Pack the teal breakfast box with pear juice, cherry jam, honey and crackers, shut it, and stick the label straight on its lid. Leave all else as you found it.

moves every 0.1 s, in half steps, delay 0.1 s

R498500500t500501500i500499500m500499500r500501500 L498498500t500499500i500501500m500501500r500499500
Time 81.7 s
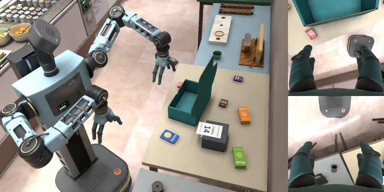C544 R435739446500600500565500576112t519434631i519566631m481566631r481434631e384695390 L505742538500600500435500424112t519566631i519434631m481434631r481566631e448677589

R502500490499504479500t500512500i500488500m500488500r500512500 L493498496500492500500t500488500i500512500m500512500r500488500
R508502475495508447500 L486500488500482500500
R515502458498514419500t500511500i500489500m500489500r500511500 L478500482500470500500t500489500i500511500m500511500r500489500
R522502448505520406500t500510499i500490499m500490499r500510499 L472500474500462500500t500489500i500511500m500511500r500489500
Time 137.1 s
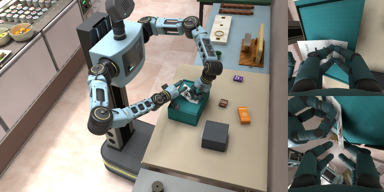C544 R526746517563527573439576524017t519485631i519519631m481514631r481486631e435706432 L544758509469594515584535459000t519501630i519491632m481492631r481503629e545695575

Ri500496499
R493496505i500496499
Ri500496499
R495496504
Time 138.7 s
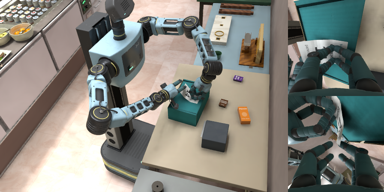C544 R524745518563527573439576524011t519485631i519513631m481514631r481486631e434705432 L544758510470594515584534459000t519502630i519491632m481493631r481503629e545695575

R451488474509488494500 L460480518484500470500r500487493
R443484449509486494500 L448498527482500464500
R441480422506484493500 L452520525480500461500
R444480402500482494500e400494509 L467526519483500468500
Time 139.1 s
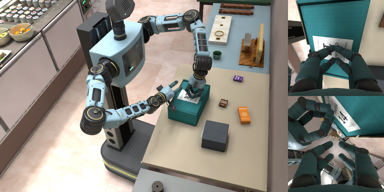C544 R518744514559522578440576524012t519485631i519514631m481514631r481486631e426704432 L539756511485599508589516457000t519503631i519492632m481493631r481504630e546688583

R448480389487480494500e404508514 L481520512490500480500
R454482389476478492500e418516515 L491508506494500491500
R461484395465480494500e439516515 Le499498498
R468486403461482494500 L496500506
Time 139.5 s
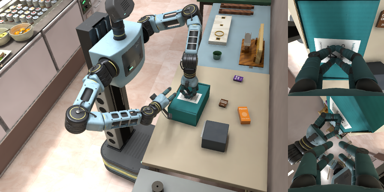C544 R509740497552523583441579515013t519485631i519514631m481514631r481486631e410704434 L536758513501600500590499456000t519504631i519494631m481493631r481504630e546683586

R473486414461484494500 L490488508
R476486421465484492500 L474482517
R477486432467486494500 L455488526
R481488447474490495500 L447504529
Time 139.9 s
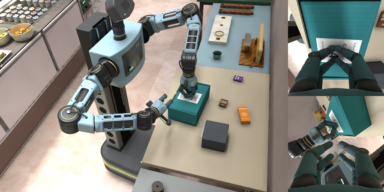C544 R503738480544539581445583490013t519485631i519514631m481514631r481486631e403705436 L533757514501600500590499456000t519504631i519493632m481493631r481504630e546681588

R490492469484494498500 L460518524
L478522515
hold
hold
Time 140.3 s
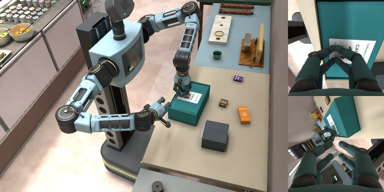C544 R501737475542546578446582481013t519485631i519514631m481514631r481486631e402705436 L527758518501600500590499456000t519504631i519494632m481493631r481504630e546681589

hold
L497492503i500517491
L497462503
L499448503
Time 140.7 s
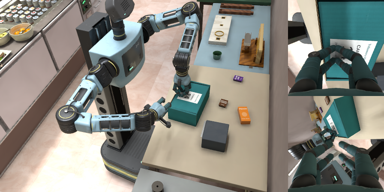C544 R502737475542546578446582481013t519485631i519514631m481514631r481486631e402705436 L527758518500600500590500456000t519504631i519494631m481493631r481504630e546681589

L499456503
L499478503
hold
hold
